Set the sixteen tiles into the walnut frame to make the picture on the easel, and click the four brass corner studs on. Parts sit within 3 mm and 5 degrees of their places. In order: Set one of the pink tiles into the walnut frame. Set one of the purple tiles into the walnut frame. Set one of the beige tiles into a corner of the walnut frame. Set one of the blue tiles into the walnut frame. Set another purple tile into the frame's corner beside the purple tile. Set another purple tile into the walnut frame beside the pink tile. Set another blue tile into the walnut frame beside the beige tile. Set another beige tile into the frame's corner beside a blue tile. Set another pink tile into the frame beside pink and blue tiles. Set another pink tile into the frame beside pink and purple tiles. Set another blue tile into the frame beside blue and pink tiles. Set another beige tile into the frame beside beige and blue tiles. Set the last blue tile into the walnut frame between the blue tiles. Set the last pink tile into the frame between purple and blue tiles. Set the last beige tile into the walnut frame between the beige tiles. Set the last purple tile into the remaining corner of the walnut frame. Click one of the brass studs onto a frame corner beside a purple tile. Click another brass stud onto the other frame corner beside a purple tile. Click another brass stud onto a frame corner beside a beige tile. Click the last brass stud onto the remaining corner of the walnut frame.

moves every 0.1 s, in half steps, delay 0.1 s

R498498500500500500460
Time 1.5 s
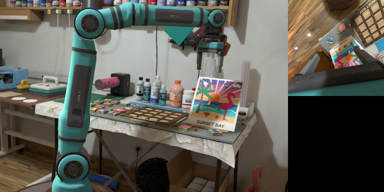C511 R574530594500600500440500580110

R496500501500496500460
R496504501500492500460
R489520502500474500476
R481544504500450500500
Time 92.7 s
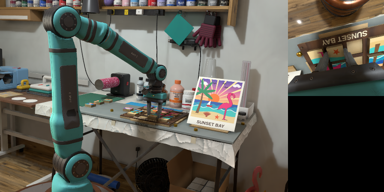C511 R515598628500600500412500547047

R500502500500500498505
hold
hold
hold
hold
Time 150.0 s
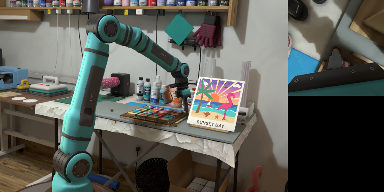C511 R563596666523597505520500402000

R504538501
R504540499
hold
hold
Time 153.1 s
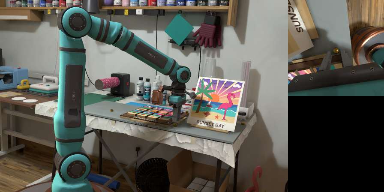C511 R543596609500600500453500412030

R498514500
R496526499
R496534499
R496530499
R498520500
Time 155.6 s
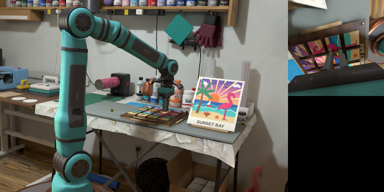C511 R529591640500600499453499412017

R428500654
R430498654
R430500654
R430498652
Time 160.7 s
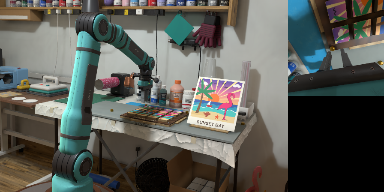C511 R502592695500600500453500412030

R367492425
R361496419
R359502416
R363506419
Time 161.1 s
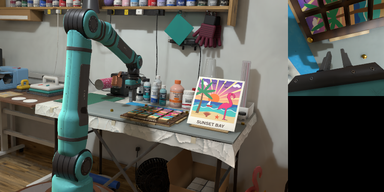C511 R482590685501600500453501412030

R377514429
R399522440
R430524457
R457524474
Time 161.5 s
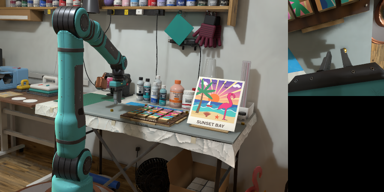C511 R462592673501600500453501412030

R478518487
R489512493
hold
hold
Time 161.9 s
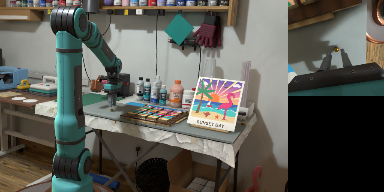C511 R456596670500600500453500412030

hold
R500498498
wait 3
R500512498
R500526498
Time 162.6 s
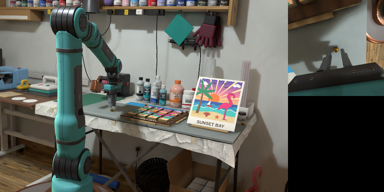C511 R456596670500600500453500412030

R500534498
R498530498
R498520498
R499510496500500500491
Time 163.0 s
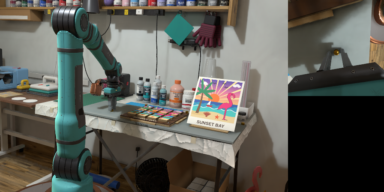C511 R456601670500600500453500412030

R500504498
hold
hold
R498498498500500500487
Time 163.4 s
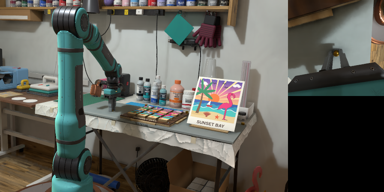C511 R456603670500600500453500412021

hold
R498494498
R500480498
R500462498
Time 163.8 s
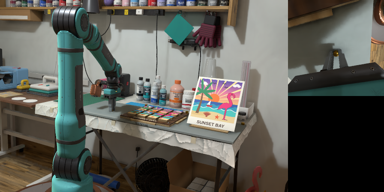C511 R456602670500600500453500412016

R504448493
R508442481
R522448458
R539460429
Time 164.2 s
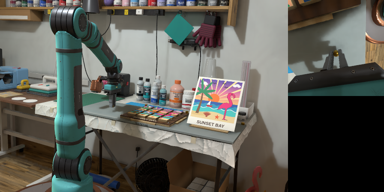C511 R457595669500600500453500412016

R556474398
R569486376
R570498374
R563506387
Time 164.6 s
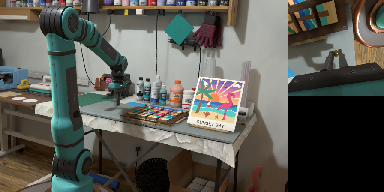C511 R466591654499600500453500412016

R544512416
R529516447
R514516473
R507512487
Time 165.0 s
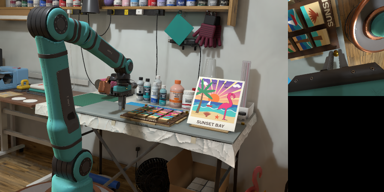C511 R473593641500600500453500412016

hold
R498502498
hold
hold
hold
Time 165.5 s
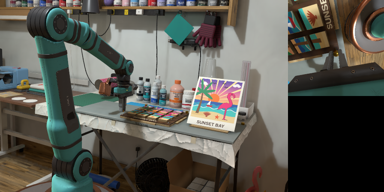C511 R473594640500600500453500412016

R505502497
R510506494
R510510494
R508512494
R503512497
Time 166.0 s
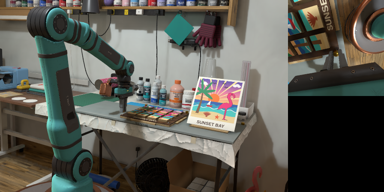C511 R474595639500600500453500412016

R500512498
R498510498
R498508498500500500510
R498504498500500500507
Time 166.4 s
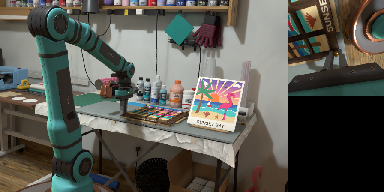C511 R475598639500600500453500412016

hold
hold
R500496500
R500486500
R498476500
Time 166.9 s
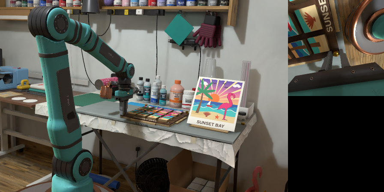C511 R475598639500600500453500412023

R498476500
R498482500502500500476
R498492500
R500502498
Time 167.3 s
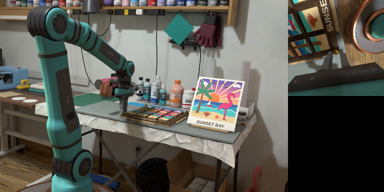C511 R475595639500600500453500412015

R498514498500500500500
R498526498
R498532500
R498540498
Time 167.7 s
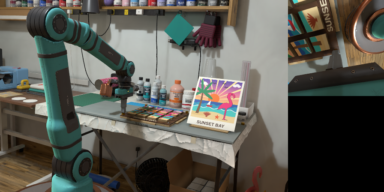C511 R475596639500600501453500412000

R498540498
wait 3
R498528498
R498516498
R498500498
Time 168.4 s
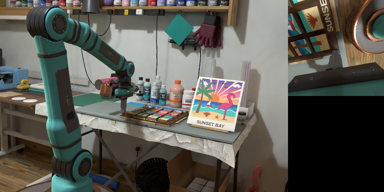C511 R475596639500600501453501412000

R498486498498502500530
R501476494498506500500
R507468485498516498500
R523468464497540495500
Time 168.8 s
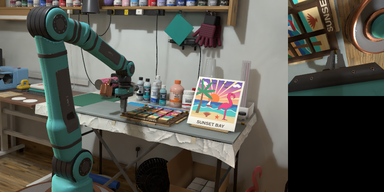C511 R475595639500600500452500412019

R542472442494566490500
R569480415488592489500
R593488398484612488500
R616494389482624490500
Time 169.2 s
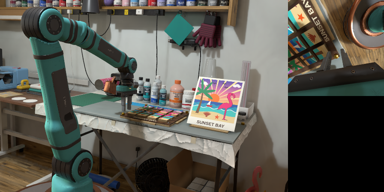C511 R480591631503600497429500430030

R630498390479630491500
R639498392477630495500
R646498400476632499500
R653498406477632503500
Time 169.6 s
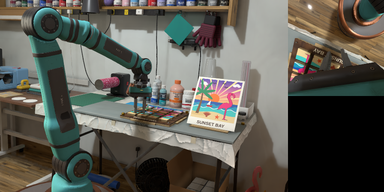C511 R499590614500599485400498492030

R657498413478632505500
R662500420479630510500
R664500427481630512500
R667500434484630517500
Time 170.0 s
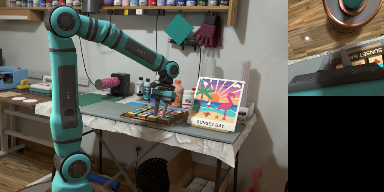C511 R524590601483596480420498560030

R668500438487630520500
R671500445491630521500
R673500451495630521500
R675500460499630522500
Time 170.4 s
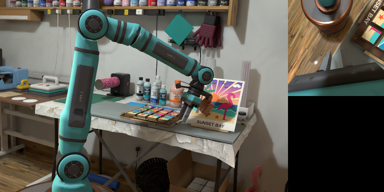C511 R550590591462592494480498598030

R675498468503630521500
R675498479508626520500
R675498487511620517500
R675498499509600512500
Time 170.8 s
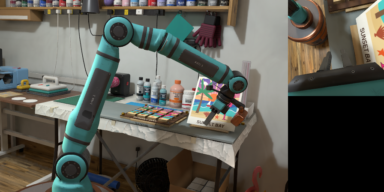C511 R578590585457587525549500587030

R674498511508576508500
R672498529505546503500
R668498547504524501500
R658498573
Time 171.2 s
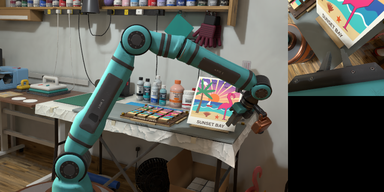C511 R606590585469583546584501555030

R642498598
R615498625
R585498647
R551498663
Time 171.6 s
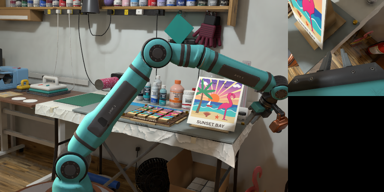C511 R630590598471583548586501551030

R521500667
R496506651
R484514626
R482518588
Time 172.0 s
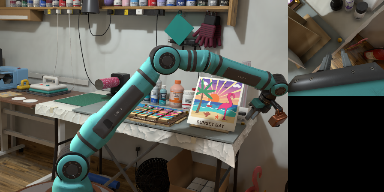C511 R637591623471583548586501551030

R486518554
R492514527
R495510511
hold
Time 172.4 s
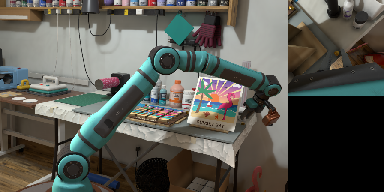C511 R635594634471583548586500552030

hold
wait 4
R496496501
hold
hold
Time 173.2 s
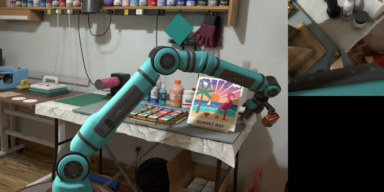C511 R635595634471583548586500551030

hold
R496512501
R493524503
R493532503
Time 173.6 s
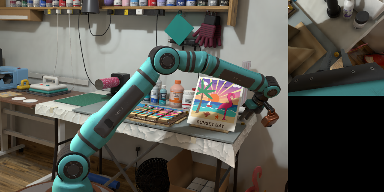C511 R634596634471583548586500551030

R496530501
R496520499
R498510500500500500491
hold
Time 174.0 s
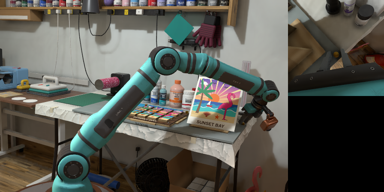C511 R634601635471583548586500551030

hold
hold
R498498502500500500487
hold
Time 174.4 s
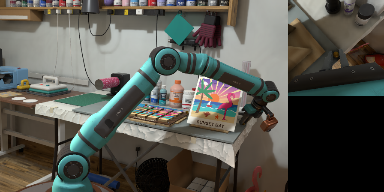C511 R634601635471583548586500551017

R498494500
R498480500
R498462500
R499446496
R501440486
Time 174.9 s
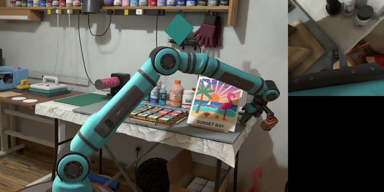C511 R634599635471583548586500551017

R507448461
R512458431500502500500
R514474394
R506484366
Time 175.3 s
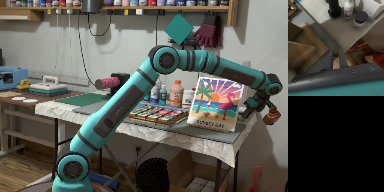C511 R635591630471583548586500551017

R488492345500502500500
R462496342
R429496352498502500500
R396496370498502500500
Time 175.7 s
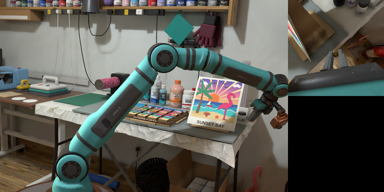C511 R634590607472582549587500550017

R368496396
R348496422498502500500
R335498450
R328498471498502500500
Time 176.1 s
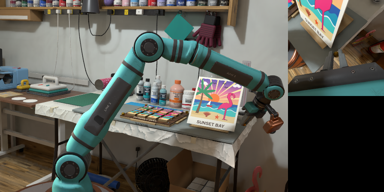C511 R616590589473582549587500549017

R325498493
R324496507
R325496521500502500500
R326496532
